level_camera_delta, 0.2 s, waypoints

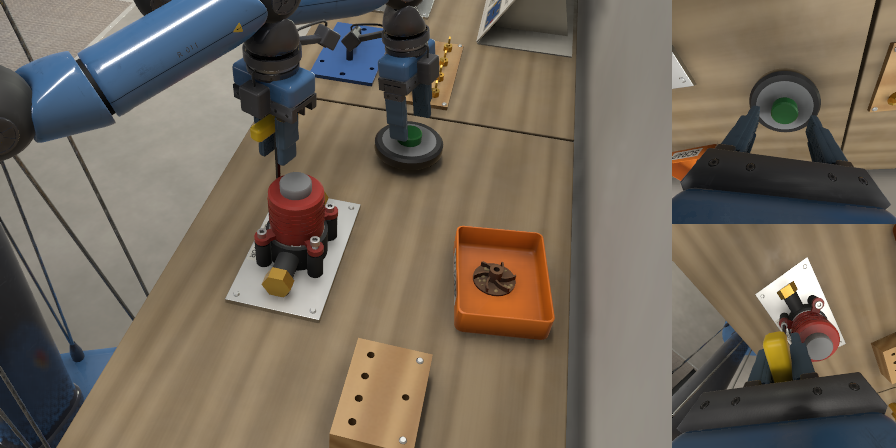R -69 560 722, 0 100 1, 80 1 -59, 22. L 129 639 900, 13 99 -9, 55 0 83, 66. Base. Camera 711, 1 70 72, 100 -2 0

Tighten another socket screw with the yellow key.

R501495499499516499478 L500500500500500500500 B500500500
